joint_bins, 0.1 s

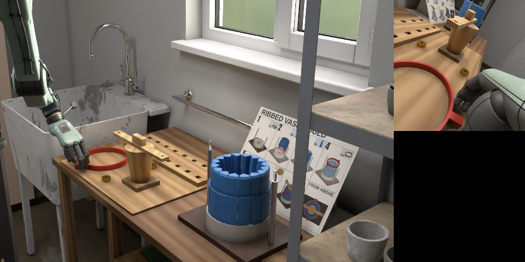R joints -47 22 48 -23 -100 156, 437 229 37, 14 -4 -99, -25 -97 0, 44, tips 20 24 148, 30 88 150, 8 88 150, -13 48 80. Torso joints 831. Camera -701 -1155 814, 75 56 -35, 59 -80 0

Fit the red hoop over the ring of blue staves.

128 129 124 128 130 129 98 128 128 128 128 128 128 128 128 128 128 128 128 128
